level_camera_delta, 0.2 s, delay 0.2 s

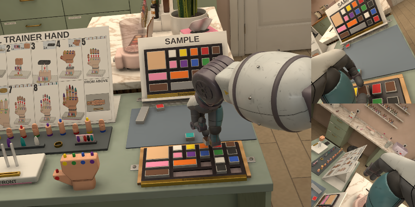R 40 162 1407, 0 100 0, -100 0 -2, 119, tips 21 -14 152, 30 130 154, 6 130 155. L 74 622 1003, 0 100 0, 34 0 -94, 8, tips 24 -37 133, 26 -76 135, 9 -55 83. Camera 628, -4 45 89, 100 10 0

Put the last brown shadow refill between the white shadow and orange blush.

R500500500 L488515451500531499492t500497499i501502499m500500500
